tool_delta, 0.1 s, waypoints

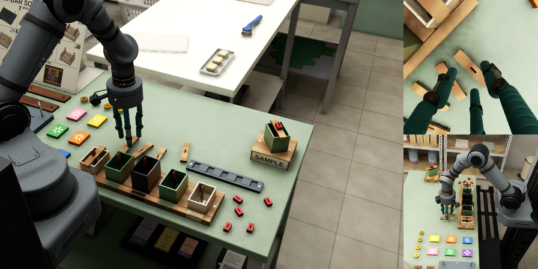R -202 804 966, 0 100 -1, -92 0 39, 47. Base. Camera 847, 2 63 77, 100 -3 0

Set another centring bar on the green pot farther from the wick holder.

R500500505500498500500 B500500500
